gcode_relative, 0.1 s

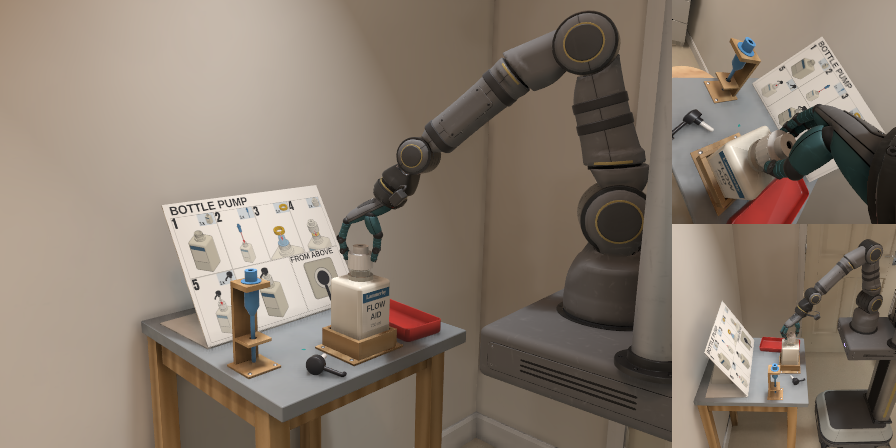R 458 148 987, 0 -1 -100, 94 33 0, 39, tips 11 14 104, 17 66 105, 3 66 105. Base. Camera -284 938 1263, 70 -69 -20, -70 -71 0

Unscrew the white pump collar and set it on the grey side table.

G91 G1 X0.0 Y0.0 Z0.0 A0.3 B0.3 C5.2 S24.3
